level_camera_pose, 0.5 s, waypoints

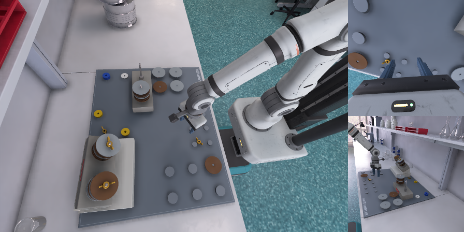R 119 611 274, -1 100 1, -56 -1 83, 60. Base. Camera 710, 9 89 45, 99 -10 0
R530653318499600501444499583060 B500500500

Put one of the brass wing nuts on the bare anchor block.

R547664306499600500432499574060
